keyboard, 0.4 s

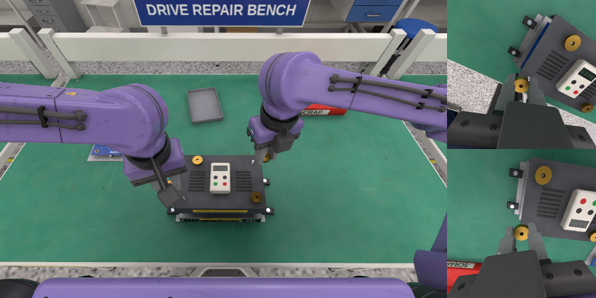R 100 401 258, 0 100 0, -95 0 -32, 23. L -117 401 181, 1 100 0, 95 -1 31, 23. Base. Head 0 56. Camera 576, 0 82 57, 100 0 0

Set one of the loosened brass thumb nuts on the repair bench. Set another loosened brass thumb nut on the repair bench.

R> d48 f6 s31 e44 x9 L> a47 f7 w17 e43 x9
